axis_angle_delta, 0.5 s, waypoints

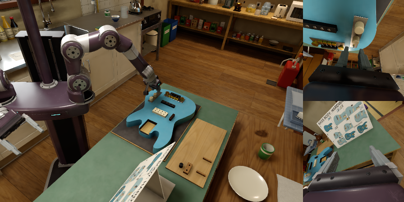R 378 43 1089, 48 72 -49, 64 -68 -37, 94. L -98 612 969, -43 37 -82, -66 -75 1, 31. Base. Camera 921 383 1684, -77 16 -61, 15 99 6

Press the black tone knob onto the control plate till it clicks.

right position: 0.0 0.0 0.0; rotation: -0.53 -0.83 0.20 0.1
left position: 14.3 7.2 8.1; rotation: -0.02 -0.02 -1.00 35.2; gripper: 3.5
base: 0.0 0.0 0.0
